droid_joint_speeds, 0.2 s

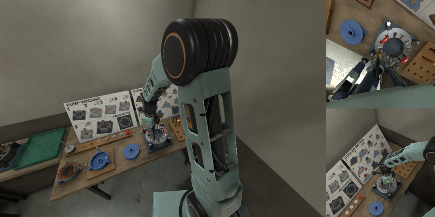R joints -22 24 3 117 -1 40 -39, 413 178 114, -1 1 -100, 90 -44 -1, 10. Torso joints 425. Base. Camera 4 131 696, 74 -4 -67, -5 -100 0

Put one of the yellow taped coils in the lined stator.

[0.00, 0.05, 0.00, 0.01, 0.00, -0.06, 0.00, 0.95, 0.000, 0.000, 0.000, 0.00]
